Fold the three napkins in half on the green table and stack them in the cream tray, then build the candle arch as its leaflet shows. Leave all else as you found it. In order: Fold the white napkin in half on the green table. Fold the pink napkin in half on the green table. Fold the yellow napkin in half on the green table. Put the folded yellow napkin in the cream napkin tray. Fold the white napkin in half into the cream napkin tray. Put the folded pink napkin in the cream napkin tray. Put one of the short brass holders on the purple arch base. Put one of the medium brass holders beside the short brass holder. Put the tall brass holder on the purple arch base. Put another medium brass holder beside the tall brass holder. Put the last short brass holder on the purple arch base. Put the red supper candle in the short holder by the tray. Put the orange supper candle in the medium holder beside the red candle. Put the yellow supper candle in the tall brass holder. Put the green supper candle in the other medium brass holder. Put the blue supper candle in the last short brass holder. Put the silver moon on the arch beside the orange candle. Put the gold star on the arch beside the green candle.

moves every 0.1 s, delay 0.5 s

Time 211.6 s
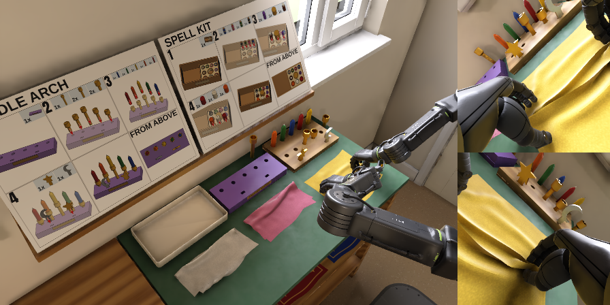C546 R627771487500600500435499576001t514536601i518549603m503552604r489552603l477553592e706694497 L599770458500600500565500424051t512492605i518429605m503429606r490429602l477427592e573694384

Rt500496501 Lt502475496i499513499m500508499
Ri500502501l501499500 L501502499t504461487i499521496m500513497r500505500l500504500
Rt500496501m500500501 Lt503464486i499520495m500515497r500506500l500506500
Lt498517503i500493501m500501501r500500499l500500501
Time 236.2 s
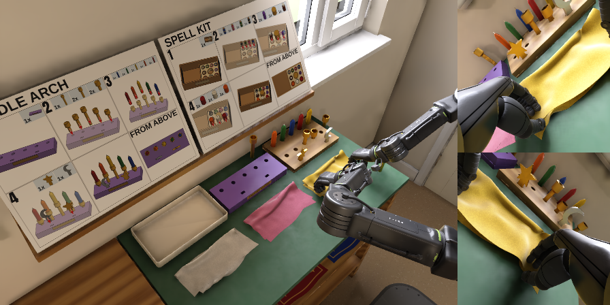C546 R625770487500600500435500576013t513527605i518553606m503552605r489553602l476554592e705696497 L593771462500600500565500424012t513472604i517448605m503447605r489448602l477447592e573695384

R501501499i500498499 Lt500502501r500501500
Lt500503501i500499500l500501500
Ri500498499 Li500498500r500501500l500501500
Lt499503502m500500501r500501500l500501500
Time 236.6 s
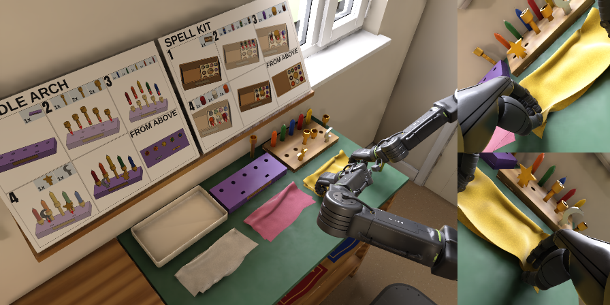C546 R625770487500600500435500576013t513527605i518553606m503552605r489553602l476554592e705696497 L593771461500600500565500424001t514465602i517453604m503450604r489453602l477451592e573695384

Lt499503501i500498501
hold
Ri500500501 Lr500501500l500501500
hold
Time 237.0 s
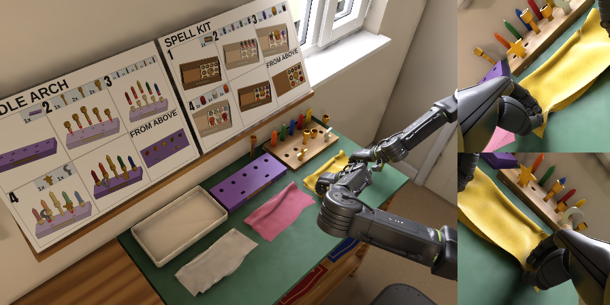C546 R625771487500600500435500576012t513527605i518551605m503552605r489553602l476554592e705696497 L593771461500600500565500424003t513468603i517453604m503451604r489455602l477453592e573695384

R501499499t500498500i500502501m500502501r500501500l500502500 L501499499
R501496499i500503500 L500495500t500503501i500498501m500498500r500496500l500496500
R500492500t500497500i500505500m501504500r500503500l500503500 L500492500t500506501i500494501m500495500r500492500l500491500
R499488501 L500488501t500506501i500494500m500494500r500490500
R499487502t500497500i500504500m500503500r500503500l501503500 L500487501500501500500t500505500r500492500l500493500
R498487503t500492500i500508500m499507500r500508500l501508500 L499487501t500508500i500492500m500492500r500491500l500491500
R498488504t500487500i500512500m499512500r501511500l500512500 L498488502t500513500i500488500m500488500r500490500l500488500
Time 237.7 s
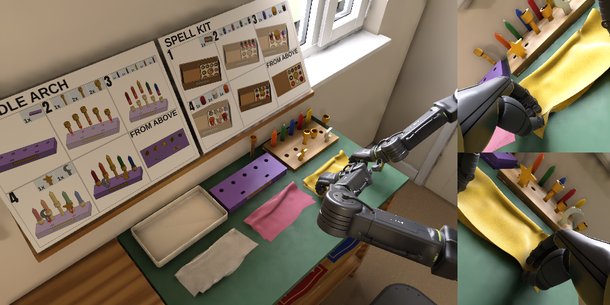C546 R625770487500600500435500576013t513526605i518551606m503552605r489553602l476554592e705696497 L593771461500600500565500424006t513469603i517452605m503451605r489456602l477454592e573695384

R496488505t500487500i500512500m500512500r501512500l500512500 L497488504t500515500i500486500m500486500r500489500l500485500
R496489506m500508500r500509500 L496488505i500490500r500489500
R495489507r500505500l500504500 L495488506
R494489509 L494489507
